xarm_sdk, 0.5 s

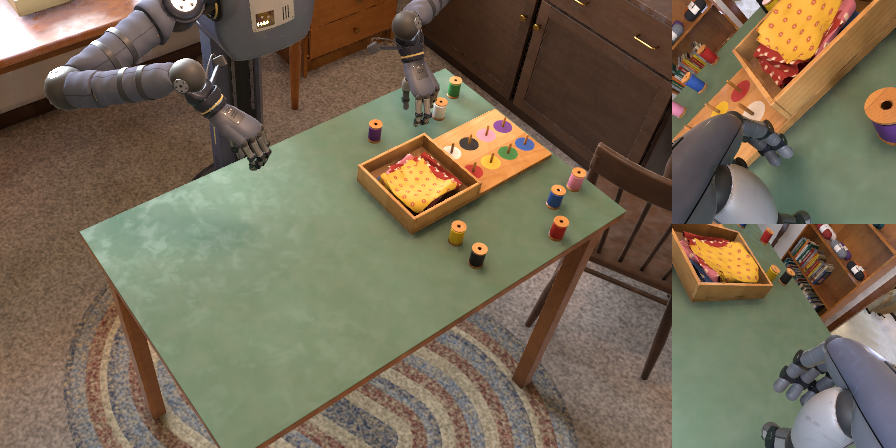R 472 -274 173, 8 5 -100, 81 57 9, 29, tips 15 25 124, 21 69 125, 4 69 125, -13 70 121, -27 72 110. L 439 224 44, 0 0 -100, -99 15 0, 52, tips 15 -13 124, 24 -80 126, 7 -81 125, -10 -40 66, -21 -39 60. Base. Camera 1520 -838 1310, -52 40 -75, 57 82 4
right.set_servo_cartesian([471.9, -274.4, 173.0, 174.9, 0.2, 125.2])
right.set_gripper_position(261)
right.move_thumb(15.1, 24.6, 124.1)
right.move_index(21.1, 69.0, 125.4)
right.move_middle(3.8, 69.1, 124.9)
right.move_ring(-12.8, 69.6, 121.3)
right.move_little(-27.3, 72.0, 109.5)
left.set_servo_cartesian([438.8, 223.9, 43.6, -179.8, -0.2, -98.7])
left.set_gripper_position(460)
left.move_thumb(14.9, -13.5, 124.3)
left.move_index(23.8, -80.1, 125.5)
left.move_middle(6.5, -80.6, 125.3)
left.move_ring(-9.8, -40.0, 66.1)
left.move_little(-21.5, -39.0, 59.9)
base.move(0.0, 0.0, 0.0)

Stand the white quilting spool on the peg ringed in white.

right.set_servo_cartesian([471.9, -274.4, 172.9, 174.8, 0.2, 125.2])
right.set_gripper_position(259)
right.move_thumb(15.3, 24.5, 124.1)
right.move_index(21.1, 69.5, 124.6)
right.move_little(-27.3, 72.1, 109.5)
left.set_servo_cartesian([440.3, 234.6, 71.0, -180.2, -0.2, -95.0])
left.set_gripper_position(458)
left.move_thumb(15.1, -13.8, 124.3)
left.move_index(23.9, -80.3, 125.5)
left.move_middle(6.5, -80.7, 125.3)
left.move_ring(-9.9, -40.3, 66.5)
left.move_little(-21.1, -38.3, 59.5)
base.move(0.1, 0.0, 0.0)
